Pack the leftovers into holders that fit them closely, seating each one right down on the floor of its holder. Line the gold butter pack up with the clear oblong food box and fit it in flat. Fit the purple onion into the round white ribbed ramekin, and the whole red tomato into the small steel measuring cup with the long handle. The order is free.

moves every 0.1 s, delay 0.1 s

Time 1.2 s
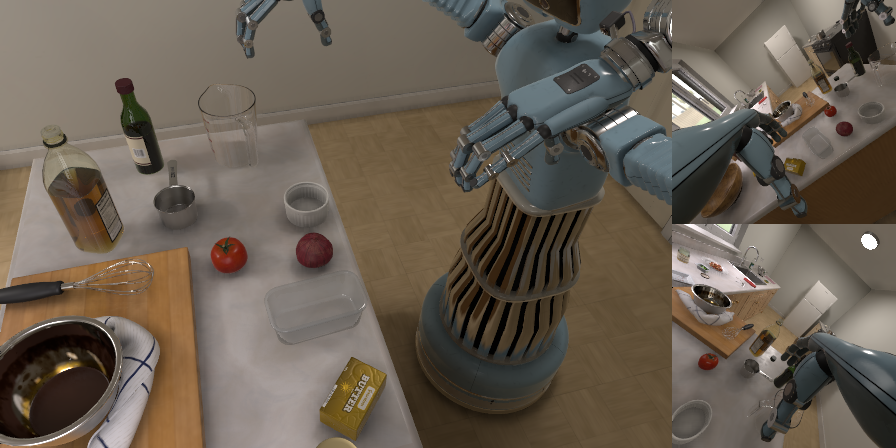C547 R481612460500600500403500476108t516523626i525655627m507655627r489656622l472656603e528604535 L557614383500600500597500524108t516477626i525345627m506345627r489344622l472344603e638624368

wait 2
Lr500512503l500503502
Lr499548501l502530515
Li501500500r500579478l507571508
Lr501575450l509587472
Lr502542453l504559448
Lr501513472l502523458
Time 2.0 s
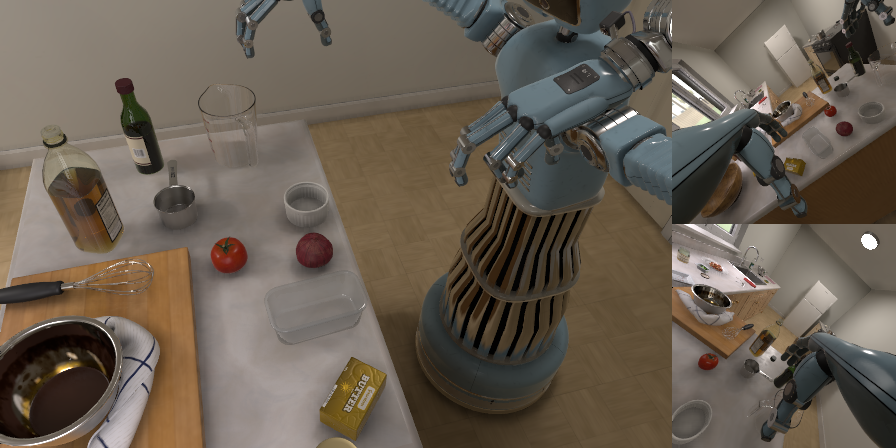C547 R481612460500600500403500476108t516523626i525655627m507655627r489656622l472656603e528604535 L557614383500600500597500524108t516477626i526345627m506345627r489432589l479431598e638624368

Lr501502492l501503482
Ll502500497
Lr501500498l502500497
R500501500 L500501500
R499507500e493514496 L499506500l501500497e495508498
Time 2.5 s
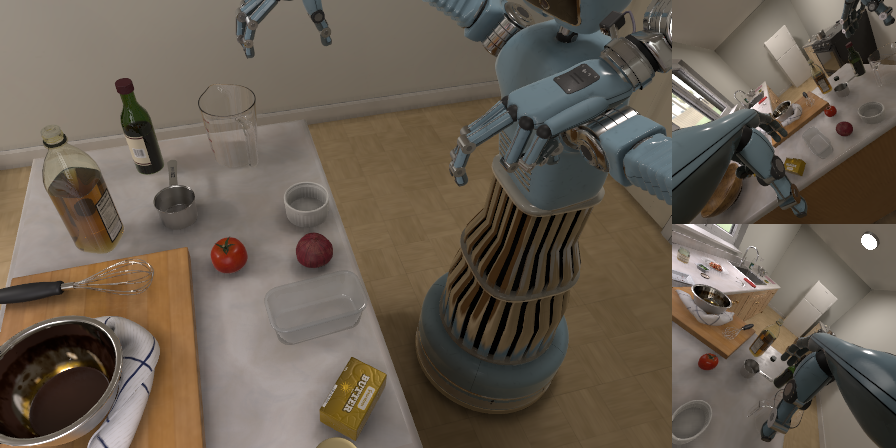C547 R481612460500600500403500476108t516523626i525655627m507655627r489656622l472656603e528604535 L557614383500600500597500524108t516477626i526345627m506345627r491437572l480440567e638624368

R498516500e487529492 L498515500l501500497e490518497
R497524500500500499500e485537490 L497522500500500499500e488526496
R498527500e485540490 L498527500l500500498e487531495
R500527500e485539491 L500526500e486533494
R501524500e488533492 L501523500e487530495
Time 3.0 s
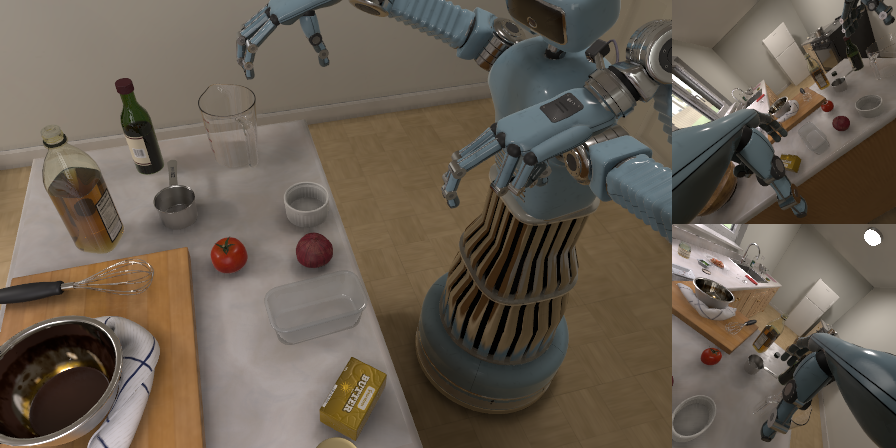C547 R480625460501600500403500476108t516523626i525655627m507655627r489656622l472656603e520624530 L556627382501600500597499524108t516477626i526345627m506345627r491437571l479440563e632639365

R501521500e489530491 L501520500e487527496
R502519501e490529490 L501519501e486526496
R502516501e490528489 L502517501500500500500e486524497
R502509501e493520490 L503511501e487518498
R503502500 L503503501500500500500e491508499
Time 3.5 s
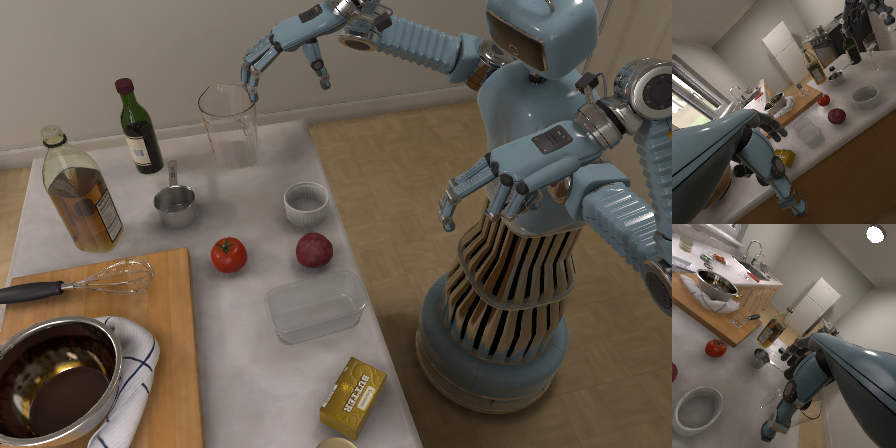C547 R480635460501600500403500476108t516523626i525655627m507655627r489656622l472656603e515639526 L557637382500600500597500524108t516477626i526345627m506345627r491437572l479439563e624653363

R503498501
R502499501500500501500
hold
hold
R505499509e501496510 L492507493501496501500
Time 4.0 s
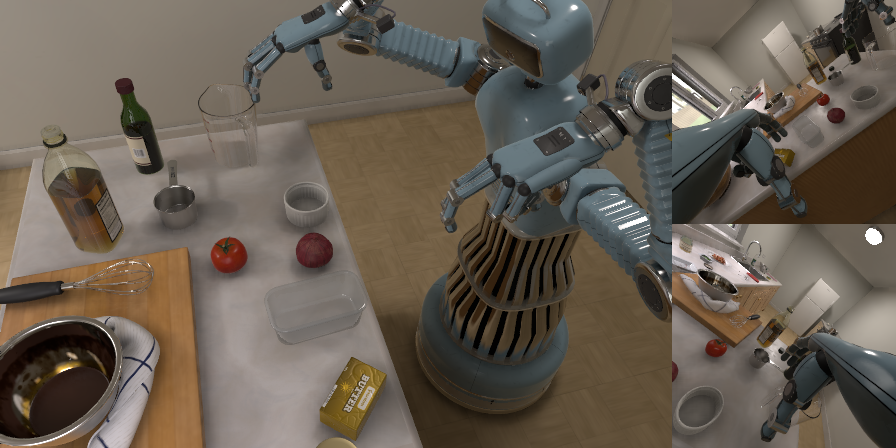C547 R481635460500600500403500476108t516523626i525655627m507655627r489656622l472656603e515639526 L557636383500600500597500524108t516477626i526345627m506345627r491437572l479439563e624653363

R511498519e503492523 L483514485501491501500
R515498525e505490530 L475520478501489501500
R517499528501500499500e506492531 L470523473501488501500
R515500525e507492528 L468526470501487502500
R511502519e507493523 L467528470501486502500
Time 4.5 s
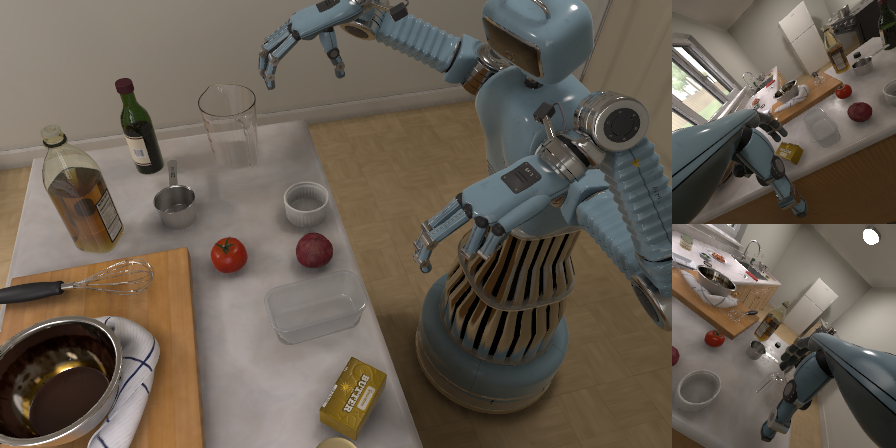C547 R488634472499600500403500476108t516523626i525655627m507655627r489656622l472656603e518635541 L543647370499600503590500544108t516477626i526345627m506345627r491437572l479440563e623657362

R506501511e505495514 L466528470501485502500
L466528469501485502500
L466528469502485503500
L466528470502485503500
R501500500 L466527470501485503500
